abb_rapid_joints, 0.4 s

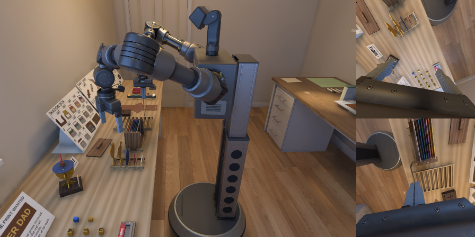R joints 117 23 -112 124 -68 15 -85, 434 -159 270, 0 0 -100, 100 6 0, 1. L joints 130 41 -124 112 -74 25 -153, 485 322 339, 0 0 -100, -77 63 1, 110. Torso joints 755. Base. Camera 187 1109 793, 2 -88 -47, -100 -3 1
T_ROB_R: MoveAbsJ [116.8,23.0,-111.9,124.0,-67.6,14.5,-84.5], vmax, fine, tool0;
T_ROB_R: g_MoveTo 0.9;
T_ROB_L: MoveAbsJ [130.1,40.7,-123.6,112.0,-74.3,25.2,-153.4], vmax, fine, tool0;
T_ROB_L: g_MoveTo 110.0;
Set_torso [754.6];
Set_base [0.0,0.0,0.0];

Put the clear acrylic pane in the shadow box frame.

T_ROB_R: MoveAbsJ [114.8,9.0,-109.0,113.3,-66.8,16.8,-80.0], vmax, fine, tool0;
T_ROB_R: g_MoveTo 0.0;
T_ROB_L: MoveAbsJ [130.1,40.7,-123.6,112.0,-74.2,25.2,-153.4], vmax, fine, tool0;
Set_base [0.2,0.0,0.0];
